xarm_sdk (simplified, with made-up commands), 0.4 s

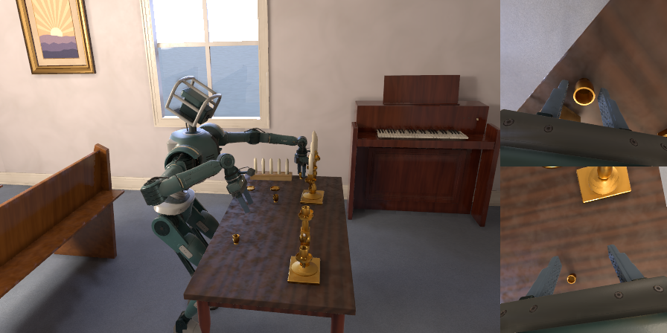R 376 -388 229, 41 -1 -91, 1 -100 1, 73. L 544 502 33, -1 0 -100, 51 -86 0, 47. Base. Camera 664 -1819 930, -18 92 -34, 98 18 -3
right.set_servo_cartesian([375.9, -387.8, 229.4, 179.2, -24.4, 0.9])
right.set_gripper_position(564)
left.set_servo_cartesian([543.7, 501.9, 33.2, -179.9, 0.3, 30.3])
left.set_gripper_position(365)
base.move(0.0, 0.0, 0.0)

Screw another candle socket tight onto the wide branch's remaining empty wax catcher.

right.set_servo_cartesian([376.0, -387.9, 229.3, 179.2, -24.4, 0.9])
left.set_servo_cartesian([543.5, 501.7, 31.3, -179.9, 0.2, 30.3])
left.set_gripper_position(56)
base.move(-0.1, -0.2, 0.0)
